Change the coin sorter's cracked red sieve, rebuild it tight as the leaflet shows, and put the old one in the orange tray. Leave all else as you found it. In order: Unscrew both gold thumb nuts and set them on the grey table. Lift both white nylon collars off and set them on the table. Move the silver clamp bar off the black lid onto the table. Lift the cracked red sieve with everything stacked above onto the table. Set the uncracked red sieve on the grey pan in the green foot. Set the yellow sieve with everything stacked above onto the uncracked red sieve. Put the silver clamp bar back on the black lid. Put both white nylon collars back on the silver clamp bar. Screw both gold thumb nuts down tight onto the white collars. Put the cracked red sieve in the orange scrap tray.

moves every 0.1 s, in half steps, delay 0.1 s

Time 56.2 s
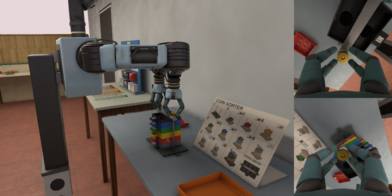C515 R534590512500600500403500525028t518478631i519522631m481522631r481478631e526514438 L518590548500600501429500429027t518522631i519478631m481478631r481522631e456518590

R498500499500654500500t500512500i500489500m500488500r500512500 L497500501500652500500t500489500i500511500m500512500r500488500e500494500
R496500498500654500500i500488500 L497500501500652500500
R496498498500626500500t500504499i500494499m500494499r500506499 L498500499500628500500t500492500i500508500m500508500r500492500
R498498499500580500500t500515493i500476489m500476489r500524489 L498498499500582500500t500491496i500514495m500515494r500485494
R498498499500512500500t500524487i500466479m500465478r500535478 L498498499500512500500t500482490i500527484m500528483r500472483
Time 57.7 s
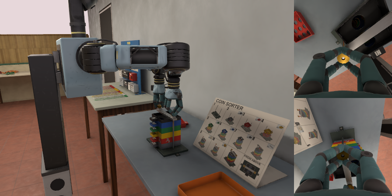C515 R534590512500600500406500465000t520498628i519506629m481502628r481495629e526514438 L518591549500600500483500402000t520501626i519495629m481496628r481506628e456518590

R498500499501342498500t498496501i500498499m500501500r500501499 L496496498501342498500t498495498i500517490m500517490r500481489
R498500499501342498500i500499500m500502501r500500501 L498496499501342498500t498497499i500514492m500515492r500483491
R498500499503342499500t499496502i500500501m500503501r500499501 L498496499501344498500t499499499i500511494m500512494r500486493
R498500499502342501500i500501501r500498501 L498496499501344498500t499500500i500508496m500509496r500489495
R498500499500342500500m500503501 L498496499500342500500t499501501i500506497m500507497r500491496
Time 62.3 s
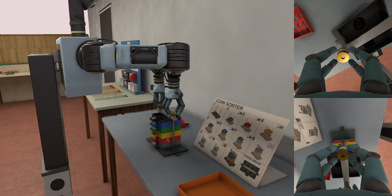C515 R534590512500600500402500479028t519478631i519522631m481522631r481478631e526515438 L518590548500600500469500405028t519522631i519478631m481478631r481523631e455518591

R498498499500658500500 L496498498500658500500
R498498499500658500500t500505500i500494500m500494500r500505500 L498496499500658500500t500493500i500506500m500506500r500494500
R498498499500658500500t500511500i500488500m500488500r500511500 L498498499500658500500t500488500i500512500m500512500r500488500
R498498499500650500500t500511500r500511500e500498504 L498498499500650500500t500493500i500507500m500507500r500493500
R498500499500608500500t500508497i500486495m500486495r500514495 L498500499500608500500t500490496i500516494m500516494r500484494
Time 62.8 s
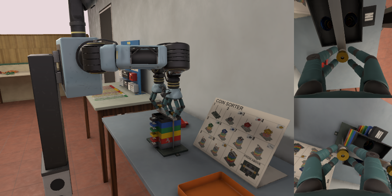C515 R534590512500600500437500578020t519482631i519518631m481518631r481482631e526514438 L518590548500600500401500485019t519517631i519482631m481482631r481518631e455517590

R498500499500552500500t500503500i500497500m500496500r500503500 L498498499500552500500t500497500i500504500m500504500r500495500
R498498499500474500500t500510496i500485493m500484493r500514494 L498498499500474500500t500488495i500517492m500517492r500483492
R496498498500410500500t500520489i500470481m500470481r500529482 L496498498500410500500t500479489i500529482m500530481r500471482
R496498498500368500500t500527483i500461469m500462469r500538470 L496498498500368500500t500474483i500537472m500537471r500464472
R496496498500350500500t499522486i500465473m500468474r500533474 L496496498500350500500t499480487i500531477m500531477r500470478
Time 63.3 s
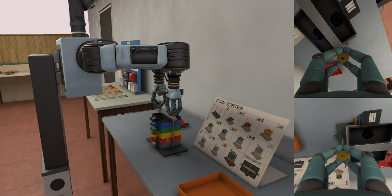C515 R534590512500600500460500592000t519495628i519505629m481504628r481494628e526514438 L518590548500600500401500512000t519504628i519494628m481495628r481504628e456517590

R497494496500344500500t498514492i500472480m500476482r500527481 L496496498500344500500t498487492i500524484m500523485r500478485
R497496496500342500500t498510495i500476484m500481487r500523485 L495496497500342500500t498492496i500518489m500517490r500484490e504498497
R499496497500342500500t498506498i500480488m500486492r500519489e500496504 L496496498500342500500t498495498i500513493m500512494r500489494
R499496497500342500500t498503499i500485492m500491495r500514493 L496496498500342500500t498498500i500509496m500508497r500493497
R498496499500344500500t498501500i500490495m500495498r500509496 L496496498500342500500t498500500i500505498m500504498r500496498
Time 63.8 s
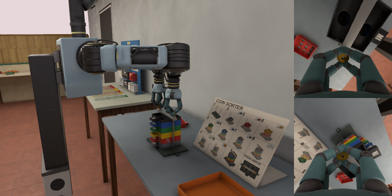C515 R534590512500600500400500510000t520499627i519504629m481500627r481495628e526515438 L518590549500600500442500419000t520502627i519496628m481497628r481503627e456517590

R498496499500344500500t498499501i500494497m500498499r500506498 L496498498500342500500t498501501i500503499m500502499r500498500
R498498499500342500500t499498501i500496498m500501500r500504499 L496498498500342500500t499502501i500502500m500501500r500499500
R498498499500342500500t499497502i500498499m500502501r500502500 L496498498500342500500t499502501i500500501m500499500r500501500
R498498499500342500500t499496502i500499500m500503501r500501500e500498504 L496498498500342500500t499503502i500499501m500499501r500502501
R498498499502342501500i500499500m500503501r500499500 L496500498500342500500t499503501m500498501r500502501
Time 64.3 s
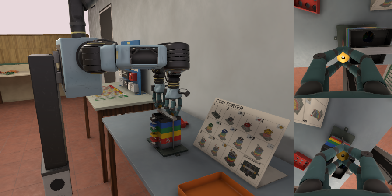C515 R534590512500600499446499416000t520496628i519506630m481503628r481494629e526514438 L518590548500600500546500411000t520505629i519495629m481495629r481504629e455518591

R498498499502342501500t499496501i500500499m500504501r500499500 L498500499500344500500i500498500r500503501
R498498499502342501500t499497501i500500499m500504502 L498500499499344502500m500497501
R498498499500344500500i500501500m500504502r500499501 L498500499499342502500t499502501i500498501e501500498
R498500499500344500500t499498501m500504502r500499501 L498500499500342500500i500498501
R498500499500342500500 L497498501500342500500i500498501m500498501r500502501
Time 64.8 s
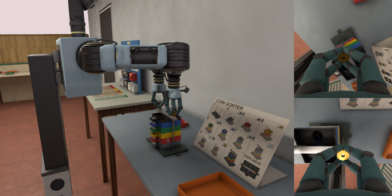C515 R534589512500600500550500414000t519493630i519508630m481504629r481493630e526514438 L518589548500600500600500500000t519508630i519494629m481494630r481506629e455519591

R498500499500342500500r500499500 L497500501500342500500
R498500499500342500500e500498504 L497500501500342500500r500502501
R497500501500342500500m500504501 L497500501500342500500m500499500
R497500501500342500500 L497500501500344500500
R497500501500342500500 L496500503497344501500
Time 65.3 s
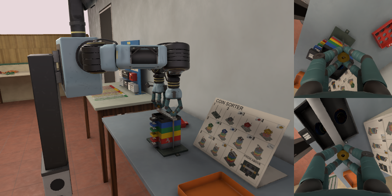C515 R534589512500600500600500505000t519492630i519509630m481505629r481492630e526514438 L518589548500600500545500589000t519509631i519493630m481492631r481507630e455519591

R497498501500344500500 L496500503497342501500
R497498501500352500500r500499500 L495500502497350501500i500498501r500502501
R497500501500390500500t500496501i500503501m500506502r500496501 L496500500500390500500t500504500i500495501m500497500r500505501e504500497
Rt500490501i500509501m500511502r500491501e500496504 L496500500500438500500t500509501i500490501m500491501r500511502
Rt500487501i500513501m500514502r500488501 Lt500512500i500487500m500488500r500514501
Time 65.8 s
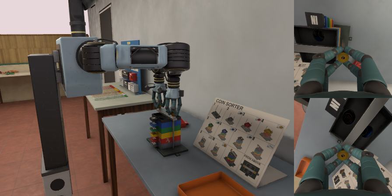C515 R534589512500600500546500589002t519491630i519509630m481507630r481491630e526514438 L518589548500600500446501584002t519509631i519491630m481490631r481508630e455520591

R496498498t499489500m500513501r500489500 Lt500510500i500488500m500489500r500512500
R498498499500498500500r500493500 Li500493500r500508500
R498498499t500498500m500504500 Lm500497500r500503500
hold
hold
